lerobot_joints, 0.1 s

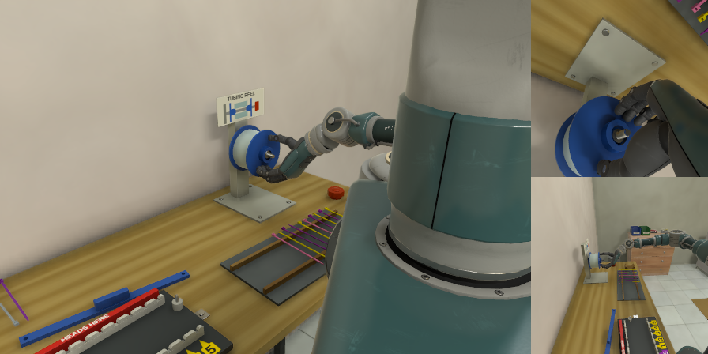R joints 95 120 -103 86 -63 32 -17, 345 -737 149, 90 -44 -1, 11 25 -96, 61, tips 15 7 125, 21 82 125, 4 82 126, -13 83 122, -27 85 109. Torso joints 625. Base. Camera 94 192 511, 25 -88 -40, -96 -27 0
{"j1.pos": 95.4, "j2.pos": 119.6, "j3.pos": -103.1, "j4.pos": 86.0, "j5.pos": -62.9, "j6.pos": 32.2, "j7.pos": -17.2, "grip.pos": 63, "thumb_x.pos": 15.0, "thumb_y.pos": 6.6, "thumb_z.pos": 124.5, "index_x.pos": 21.1, "index_y.pos": 82.3, "index_z.pos": 125.5, "middle_x.pos": 3.7, "middle_y.pos": 82.3, "middle_z.pos": 125.7, "ring_x.pos": -12.7, "ring_y.pos": 82.5, "ring_z.pos": 121.7, "little_x.pos": -27.4, "little_y.pos": 84.5, "little_z.pos": 109.1, "t1.pos": 625.2, "forward.pos": 0.0, "left.pos": 0.0, "turn_left.pos": 0.0}

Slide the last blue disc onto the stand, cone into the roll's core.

{"j1.pos": 94.7, "j2.pos": 121.8, "j3.pos": -102.5, "j4.pos": 88.1, "j5.pos": -62.9, "j6.pos": 32.4, "j7.pos": -17.4, "grip.pos": 66, "thumb_x.pos": 15.0, "thumb_y.pos": 6.9, "thumb_z.pos": 124.5, "index_x.pos": 21.1, "index_y.pos": 82.8, "index_z.pos": 125.5, "middle_x.pos": 3.8, "middle_y.pos": 83.8, "middle_z.pos": 125.7, "ring_x.pos": -12.7, "ring_y.pos": 83.2, "ring_z.pos": 121.7, "little_x.pos": -27.5, "little_y.pos": 86.1, "little_z.pos": 109.2, "t1.pos": 625.2, "forward.pos": 0.1, "left.pos": 0.0, "turn_left.pos": 0.0}
